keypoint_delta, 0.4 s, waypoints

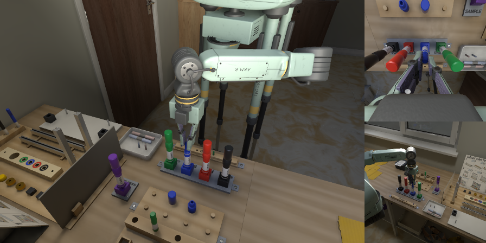R 5 460 487, -1 100 0, -92 0 39, 12. Base. Camera 1355, -1 62 79, 100 2 0

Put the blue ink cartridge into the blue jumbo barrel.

R499530499490499507513499497
